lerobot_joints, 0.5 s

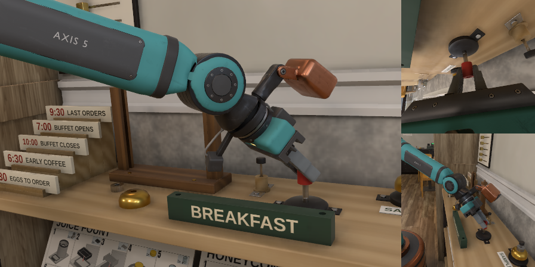R joints 24 -1 112 1 24 -1, 722 -297 925, 65 -29 -70, 40 91 0, 22. Camera 151 -645 1129, 68 70 -20, 71 -71 -7
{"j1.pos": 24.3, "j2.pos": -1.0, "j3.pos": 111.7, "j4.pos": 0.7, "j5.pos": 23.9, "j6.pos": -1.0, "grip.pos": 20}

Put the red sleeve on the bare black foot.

{"j1.pos": 24.3, "j2.pos": -0.6, "j3.pos": 112.9, "j4.pos": 0.9, "j5.pos": 22.2, "j6.pos": -1.2, "grip.pos": 0}
